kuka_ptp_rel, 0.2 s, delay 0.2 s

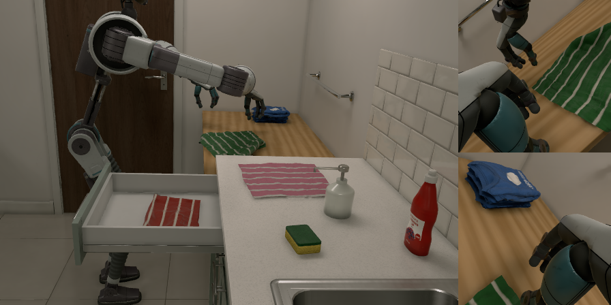R joints 94 15 -92 88 41 -60 60, 762 178 910, 4 0 -100, 91 42 4, 42, tips 21 26 153, 30 89 154, 6 89 154. L joints 75 85 -80 135 39 -40 47, 517 297 947, 10 -4 -99, -91 40 -11, 45, tips 21 -25 153, 30 -90 155, 6 -91 154. Torso joints 508. Base. Camera 31 -2035 1503, 25 91 -33, 97 -25 5

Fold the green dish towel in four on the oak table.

R: PTP_REL {A1 0.47, A2 0.26, A3 -0.85, A4 -1.63, A5 5.87, A6 4.69, A7 -9.79}
R: GRIP(41.4)
L: PTP_REL {A1 -0.01, A2 0.03, A3 -0.01, A4 -0.04, A5 0.03, A6 0.08, A7 -0.04}
L: GRIP(45.4)
